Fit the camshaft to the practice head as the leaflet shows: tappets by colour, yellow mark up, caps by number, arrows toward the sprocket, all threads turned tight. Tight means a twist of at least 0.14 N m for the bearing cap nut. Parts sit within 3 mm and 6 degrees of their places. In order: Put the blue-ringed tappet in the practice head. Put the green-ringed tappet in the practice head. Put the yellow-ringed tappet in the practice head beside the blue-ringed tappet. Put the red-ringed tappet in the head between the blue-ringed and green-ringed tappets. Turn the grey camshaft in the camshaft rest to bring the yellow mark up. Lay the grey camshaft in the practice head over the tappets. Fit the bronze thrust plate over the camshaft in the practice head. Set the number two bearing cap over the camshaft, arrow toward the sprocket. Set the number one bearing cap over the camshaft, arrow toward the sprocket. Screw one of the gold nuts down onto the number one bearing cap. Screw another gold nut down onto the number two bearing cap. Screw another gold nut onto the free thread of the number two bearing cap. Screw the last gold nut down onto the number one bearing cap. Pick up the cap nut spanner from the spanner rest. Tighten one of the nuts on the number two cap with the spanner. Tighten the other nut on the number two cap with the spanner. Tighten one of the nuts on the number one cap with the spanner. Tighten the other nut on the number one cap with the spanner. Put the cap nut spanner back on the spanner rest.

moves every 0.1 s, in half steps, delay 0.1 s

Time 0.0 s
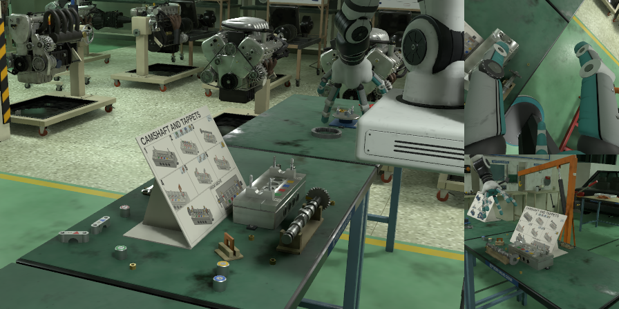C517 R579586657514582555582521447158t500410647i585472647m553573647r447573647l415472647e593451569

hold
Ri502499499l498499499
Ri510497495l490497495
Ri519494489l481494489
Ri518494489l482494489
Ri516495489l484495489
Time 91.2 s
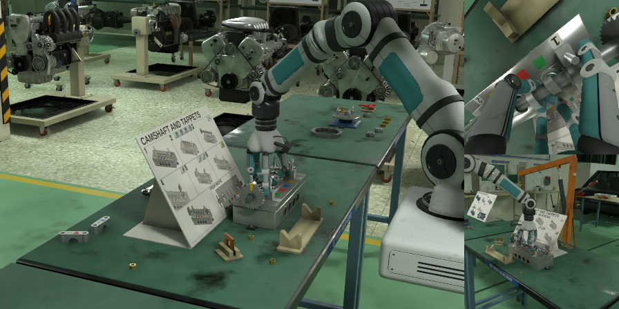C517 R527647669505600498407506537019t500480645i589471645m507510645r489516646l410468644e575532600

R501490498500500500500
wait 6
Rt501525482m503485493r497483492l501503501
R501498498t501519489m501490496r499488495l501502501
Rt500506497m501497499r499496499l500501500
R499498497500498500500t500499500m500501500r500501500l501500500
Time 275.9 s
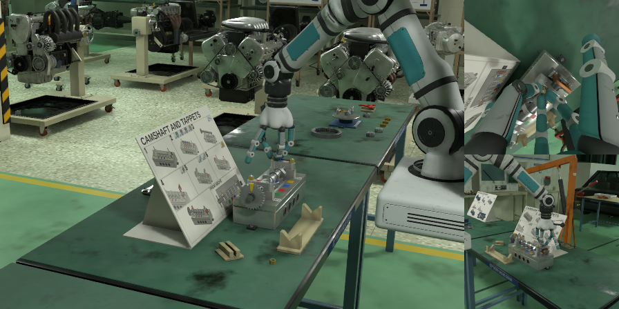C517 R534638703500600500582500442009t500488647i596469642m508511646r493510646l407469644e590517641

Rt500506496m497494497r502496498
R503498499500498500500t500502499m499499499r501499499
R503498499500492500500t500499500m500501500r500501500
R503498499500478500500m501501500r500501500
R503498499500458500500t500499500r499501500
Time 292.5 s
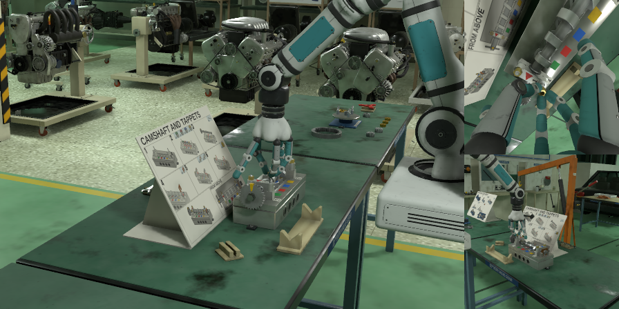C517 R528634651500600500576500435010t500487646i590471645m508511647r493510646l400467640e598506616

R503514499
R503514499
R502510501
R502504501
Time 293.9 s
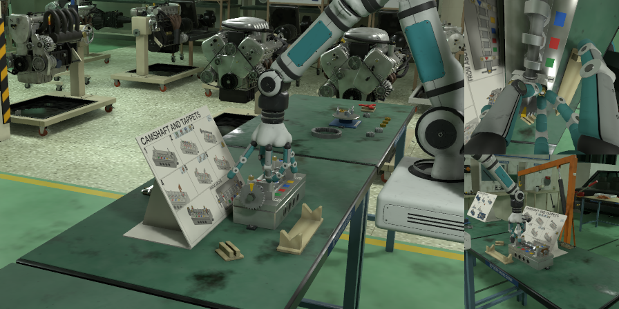C517 R528637651500600500534500406009t500488646i590471645m508511646r493510646l400467640e596507617

R504500501500606500500
R504500500500604500500
R504500500500604500500
R504500500500606500500
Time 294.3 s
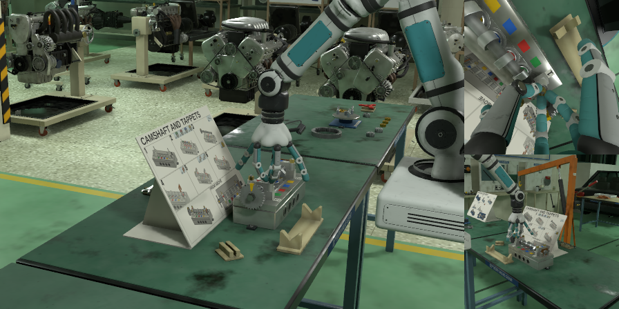C517 R528637651500600500458500409009t500488646i590471645m508511646r493510646l400467640e596507617

R504500500500606500500
R503500499500604500500
R503500499500604500500
R503500499500604500500
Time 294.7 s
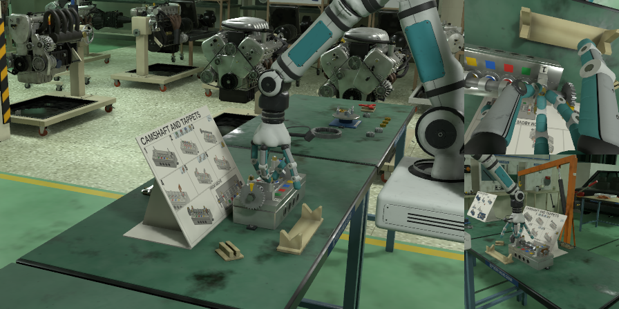C517 R528637651500600500406500465009t500488646i590471645m508511646r493510646l400467640e596507617

R503500499500606500500
R503500499499606502500
R501500498499604502500
R501500498500604500500
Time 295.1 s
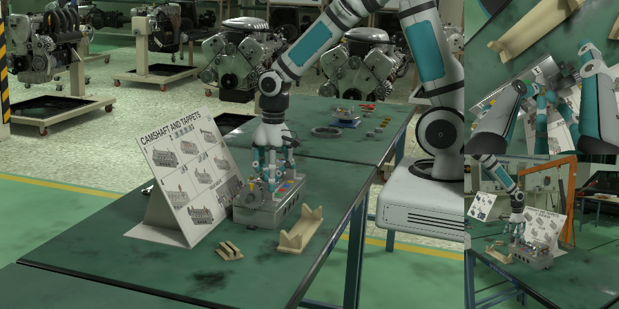C517 R529637651500600500409500541009t500488646i590471645m508510646r493509646l400467640e596507617

R500500500500606500500
R500500500500606500500
R500498500499604502500
R500498500499604502500
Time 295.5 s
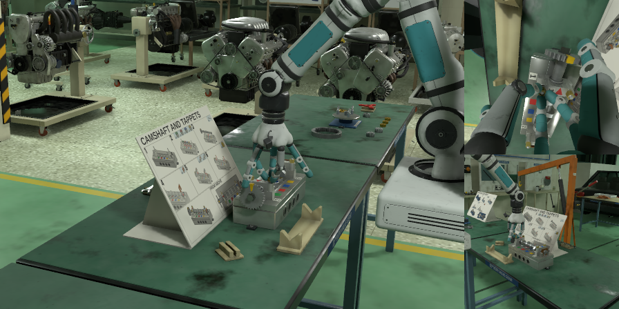C517 R529638651501600500464500593009t500488646i590471645m508510646r493509646l400467640e596507617

R500500500500606500500
R499500502500606500500
R499498502500604500500
R499498502502604501500
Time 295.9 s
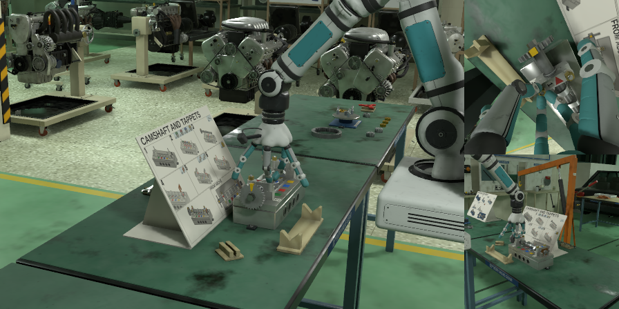C517 R529638651501600500540500592009t500488646i590471645m508510646r493509646l400467640e596507617

R499500502502604501500
R501498503499604502500
R501498503499606502500
R501500503500606500500
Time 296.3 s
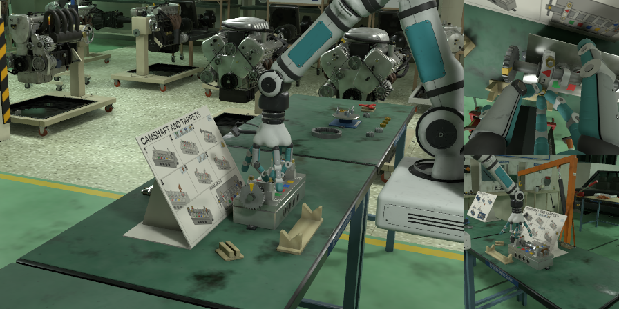C517 R529637651500600500593500538009t500488646i590471645m508510646r493509646l400467640e596507617

R501500503500592500500
R501498503500552500500
R503498503502518501500
hold
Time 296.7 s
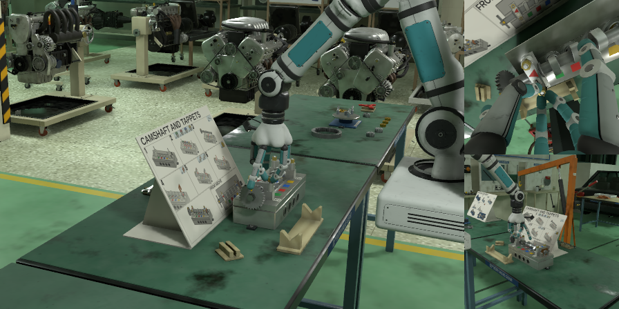C517 R528638651500600499597500477009t500488646i590471645m508511646r493509646l400467640e596507617

hold
R502498501500500500500
hold
Rt501509495m494490494r505496497
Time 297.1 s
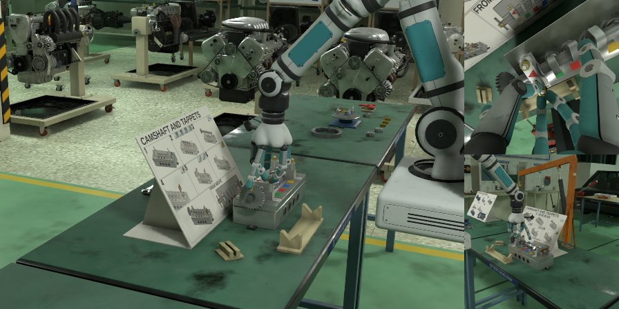C517 R528638651500600500597500474009t500488646i590471645m508511646r493509646l400467640e596507617

hold
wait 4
R504500501500498500500t501507496m495492494r504497497
R503500503500492500500t500503499m498496498r502499499
R503500503500480500500t500499500m501500500r500501500
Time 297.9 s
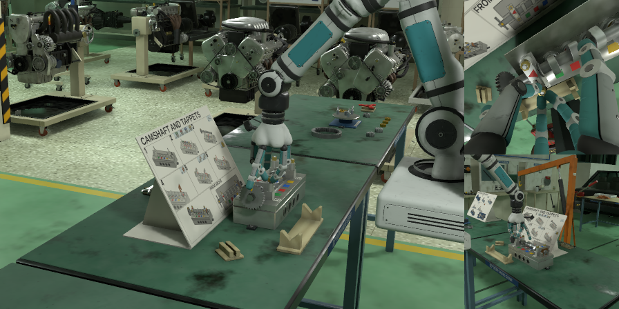C517 R528638651500600500597500476009t500488646i590471645m508511646r493510646l400467640e596507617

R503500503500464500500m501500500
R501500503500436500500m501500500r500501500
R502500501500410500500t500499500m501501500r500501500
R502498501500398500500t500498500m502502500r499502500
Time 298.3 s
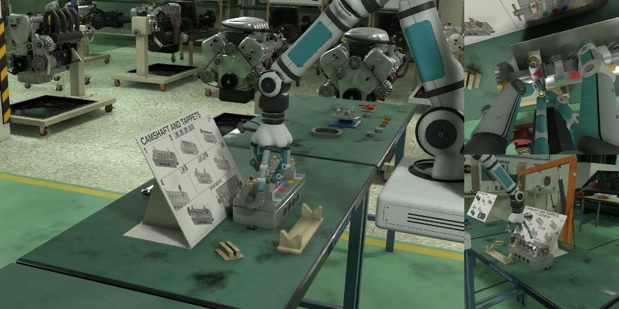C517 R528638651500600500599500512013t500486646i590471645m509512647r491511647l400467640e596507617

R502498501500396500500t500497500r500502499
R502498501500396500500m501501500
R504498500498396499500i509497495r499501500l495499496
R504498501498396499500i513496492l494498496
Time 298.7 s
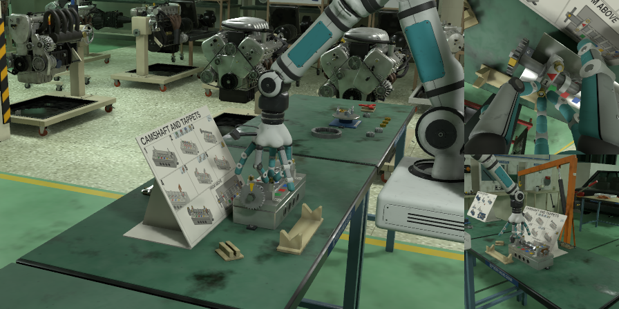C517 R528638651500600501562499578017t500483646i590471645m510514647r491513646l400467640e596507617

R502498501500396500500i516495489l490497492
R502500501499396502500t500499500i512496491m500501500
R503498499500396500500i510496492l493498493
R502498501500398500500i507497494r500501500
